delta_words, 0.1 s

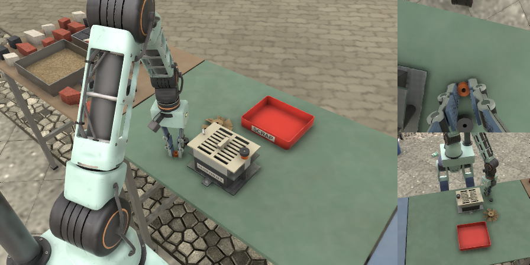R -118 789 775, 0 100 0, -97 0 23, 18. Base. Camera 812, -4 68 73, 100 6 0

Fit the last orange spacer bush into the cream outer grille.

R up 12 ccw 8 close 10
